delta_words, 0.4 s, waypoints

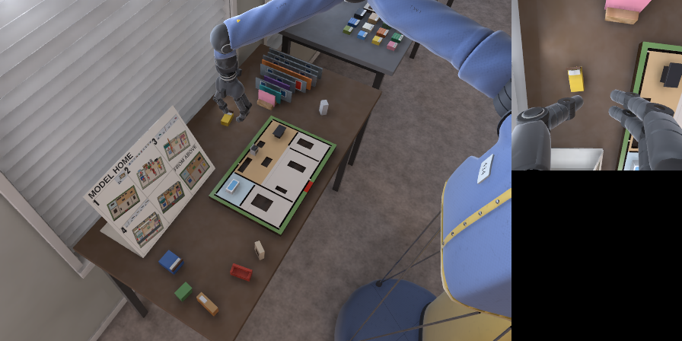R -80 1185 1092, 6 100 -1, 87 -6 -49, 45, tips 0 -35 177, 15 33 178, -15 33 178. Base. Camera 1285, 1 82 57, 100 -1 0

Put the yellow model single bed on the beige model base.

R left 25 down 22 away 47 ccw 8 tipleft 1t500500500i500500500m500500500 B500500500
